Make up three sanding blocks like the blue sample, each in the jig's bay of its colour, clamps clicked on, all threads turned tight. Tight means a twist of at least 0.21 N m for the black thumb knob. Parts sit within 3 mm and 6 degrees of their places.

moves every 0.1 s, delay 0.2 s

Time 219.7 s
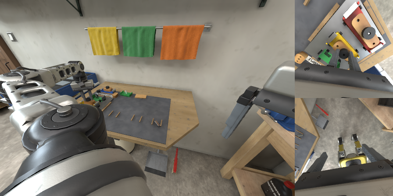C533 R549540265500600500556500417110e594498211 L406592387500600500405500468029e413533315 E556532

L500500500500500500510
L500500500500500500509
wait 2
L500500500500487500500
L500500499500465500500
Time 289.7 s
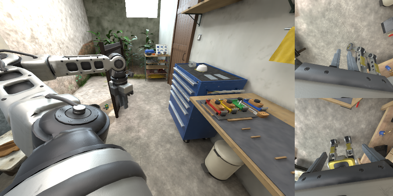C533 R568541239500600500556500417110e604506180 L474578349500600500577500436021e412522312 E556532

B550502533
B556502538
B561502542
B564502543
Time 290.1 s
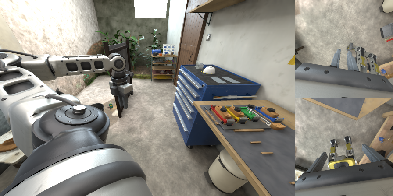C533 R567541239500600500556500417110e605506181 L474578349500600500577500436021e412521312 E556532

B565503543
R500500501 B563503542
B559503540
L499500500 B552502536
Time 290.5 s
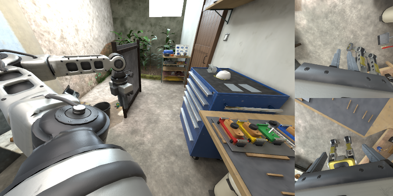C533 R567541239500600500556500417110e601506177 L474578349500600500577500437021e410521311 E556532

B544501530
B534500523
B523500516
R499499498 L500500499 B512500508
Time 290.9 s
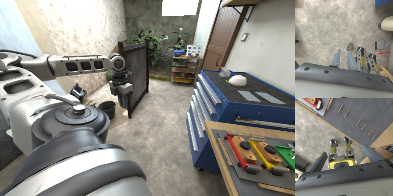C533 R567541239500600500556500417110e605506181 L474578349500600500577500437021e412521311 E556532

B503500500
B499500492
B499500485
B500500478
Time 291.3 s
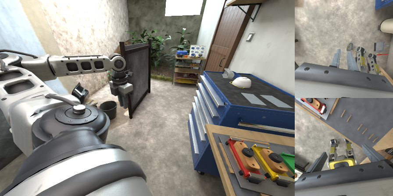C533 R567541239500600500556500417110e605506181 L474578349500600500577500437021e412521312 E556532

L501500501 B501500470
B501500463
B500500457
B500500451
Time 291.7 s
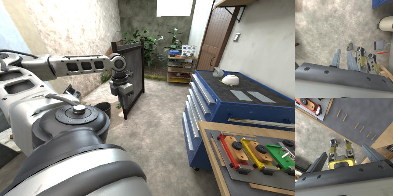C533 R567541239500600500556500417110e605506181 L474578349500600500577500436021e412522312 E556532

B500500445
L501500500 B500500440
B500500435
R500500499 B500500430
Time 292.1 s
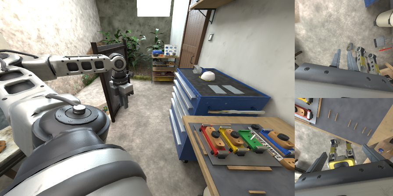C533 R567541239500600500556500417110e605506181 L475578349500600500577500437021e412522312 E556532

B500500426
B500500423
B500500421
L501500500 B500500419
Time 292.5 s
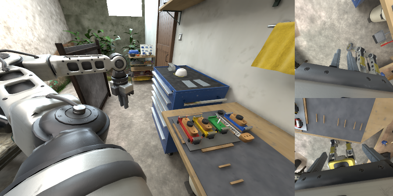C533 R567541239500600500556500417110e606506184 L475578349500600500577500437021e410522310 E556532

B500500417
B500500416
B500500417
B500500418
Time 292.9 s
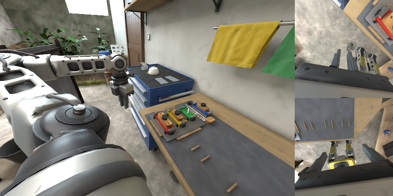C533 R567541239500600500556500417110e605506181 L475578349500600500577500436021e413522313 E556532

B500500419
B500500420
B500500423
B500500427
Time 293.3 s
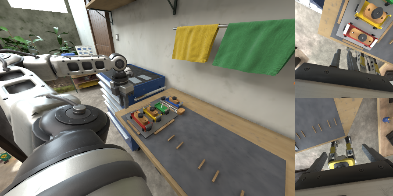C533 R567541239500600500556500417110e605506181 L475578349500600500577500437021e413522313 E556532

L499500500 B500500431
B500500435
B500500440
B500500446
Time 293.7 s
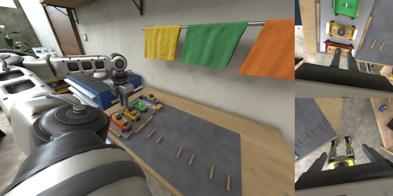C533 R567541239500600500556500417110e606506183 L475578349500600500577500437021e410522310 E556532

B500500452
B500500458
L499500500 B500500464
B500500471
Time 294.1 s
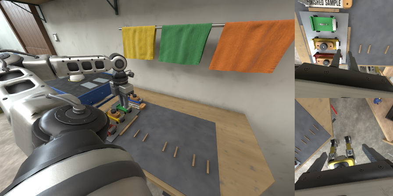C533 R567541239500600500556500417110e605506181 L475578349500600500577500437021e413522312 E556532

R500500501 B500500478
B500500486
L499500500 B500500494
hold
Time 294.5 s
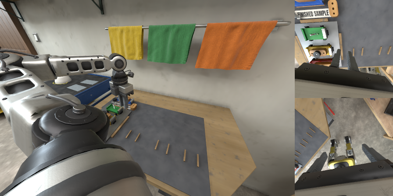C533 R567541239500600500556500417110e605506181 L474578349500600500577500437021e412521312 E556532

hold
hold
L495496507500494500500
L489493515500486500500
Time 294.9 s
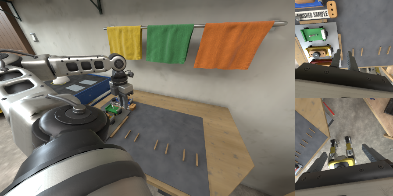C533 R567541239500600500556500417110e605506181 L474578349500600500577500436021e412521312 E556532

L481497526500476500500
L475504536500467500500
L471509541500462500500
L470512542500462500500
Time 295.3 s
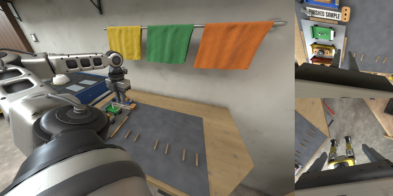C533 R567541239500600500556500417110e605506181 L468576358500600500591500460021e412521312 E556532

L470514542500462501500
L471516542501462501500e509508516
L471518541501462500500
L472519540501463500500
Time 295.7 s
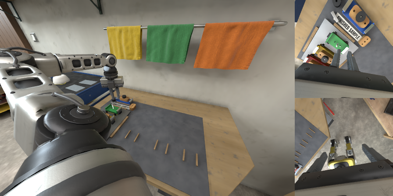C533 R567541239500600500556500417110e605506181 L454583378500600499597500523021e416521317 E556532

L475521536500467501500
L480521530501473501500
L486518521501482500500
L492515512501489500500
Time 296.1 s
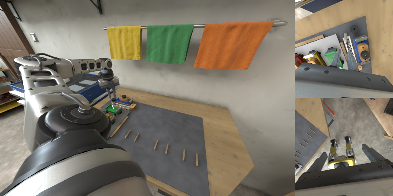C533 R567541239500600500556500417110e605506181 L444590392500600499577500563021e420525324 E556532

L497510505
L499505502
L500502500500500500500
hold
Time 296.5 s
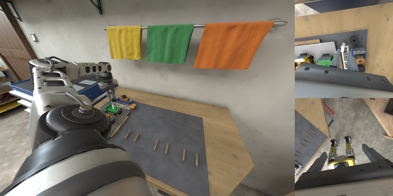C533 R567541239500600500556500417110e605506181 L441596397500600500568500574021e424528327 E556532

L500501500
hold
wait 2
L500506500500498501500
L499512500500495501500
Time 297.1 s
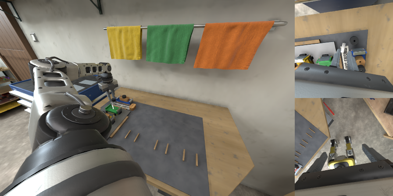C533 R567541239500600500556500417110e605506181 L441597397500600500567500574021e424528328 E556532

L499517500500496500500
L499518500500498500500
L499516500500499500500
L499512500
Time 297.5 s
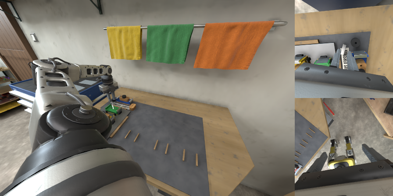C533 R567541239500600500556500417110e605506181 L440601397499600500564500577021e425528328 E556532

L500507500
L501504500
hold
L500501500
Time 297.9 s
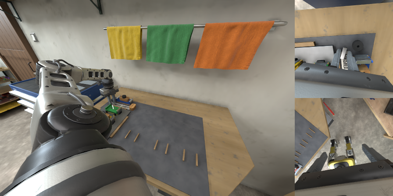C533 R567541239500600500556500417110e605506181 L440607397499600500563500577021e426530330 E556532

hold
hold
L500500500500500500479
hold
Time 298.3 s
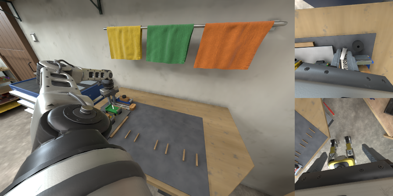C533 R567541239500600500556500417110e605506181 L440607397499600500563500577021e426530330 E556532

hold
hold
L500498500
L500492500
L500485500
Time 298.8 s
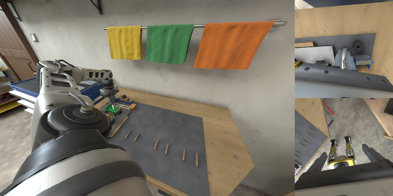C533 R567541239500600500556500417110e605506181 L440607397499600500563500577011e426530330 E556532

L500478500
L500474499500502500500
L500474493500513500500
L501477485500526500500
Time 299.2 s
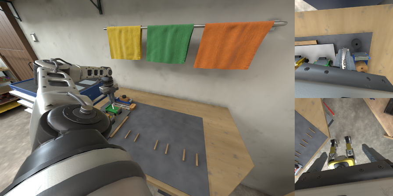C533 R567541239500600500556500417110e605506181 L440601397499600500563500577011e425528328 E556532

L500484480500536500500
L500491477499541500500e485495481
L500496476499543499500e486496482
L500498477499543499500e487495481
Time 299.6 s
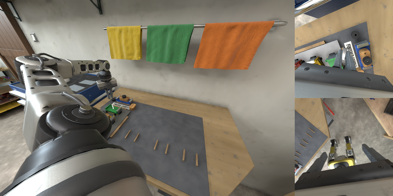C533 R567541239500600500556500417110e605506181 L440591391499600501586500551011e420524323 E556532

L500500477500540500500
L500503480500536500500
L500506485499528500500
L500507491499518500500
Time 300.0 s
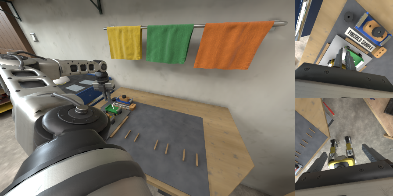C533 R567541239500600500556500417110e605506181 L440590381500600501600500491011e414522315 E556532

L500506495500509500500
L500504498
L500502500
L500501501
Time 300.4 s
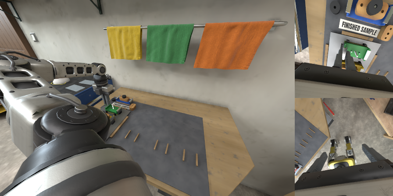C533 R567541239500600500556500417110e605506181 L440593376500600500592500461011e412522312 E556532

hold
hold
hold
L500504501
L500508501500499500500
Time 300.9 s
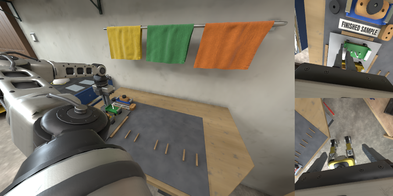C533 R567541239500600500556500417110e605506181 L440593376500600500592500461011e412522312 E556532

L499509501
L499508500
L500507500
L501506500
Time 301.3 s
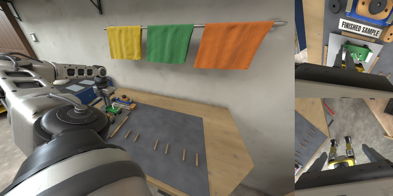C533 R567541239500600500556500417110e605506181 L440596377500600500593500462011e413522312 E556532

L500505500
L500505500
L500505500
L500506500
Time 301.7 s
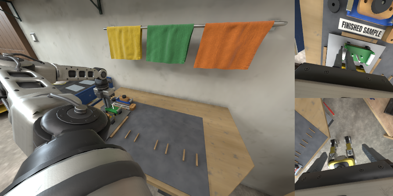C533 R567541239500600500556500417110e605506181 L440599377500600500593500462011e413523313 E556532

hold
hold
L500502499
L500499499
L500498499
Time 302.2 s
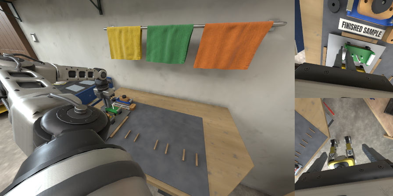C533 R567541239500600500556500417110e605507181 L440599377500600501593500462011e413523313 E556532

L500497500
L500497500
hold
hold
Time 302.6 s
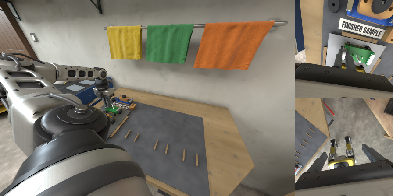C533 R567541239500600500556500417110e605506181 L440598377500600500593500462011e413522313 E556532

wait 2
L500501500
L500502500
hold
L500501500
hold
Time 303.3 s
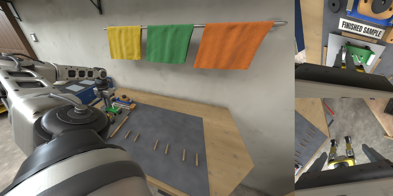C533 R567541239500600500556500417110e605506181 L440599377500600500593500462011e413522313 E556532

hold
L500500500500500500510
hold
hold
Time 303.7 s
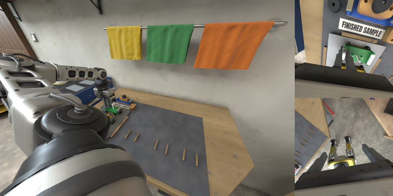C533 R567541239500600500556500417110e605506181 L440599377500600500593500462011e413522313 E556532

hold
L500499499
L500494499
L500488500
L500482500
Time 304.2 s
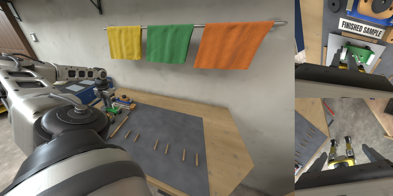C533 R567541239500600500556500417110e605506181 L440598376500600500593500462021e413522313 E556532

L502479500
L511479502
L523483504
L537491507500499500500
